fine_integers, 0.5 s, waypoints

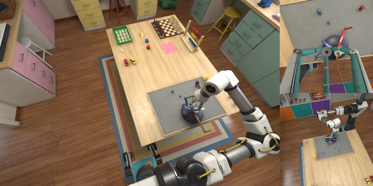R 404 -445 159, 1 0 -100, -62 -79 -1, 32, tips 0 -22 198, 21 12 199, -18 11 199. Base. Camera 261 -29 926, 40 -12 -91, -31 -95 -1
40416,-44463,15902,-29647,10236,-81,3247,0,-2239,19838,2112,1167,19880,-1832,1106,19851,0,0,0

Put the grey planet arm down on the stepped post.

36479,-49954,14986,-30063,9237,-18,1807,0,-1044,19498,454,127,19280,-319,169,19340,12,21,-1
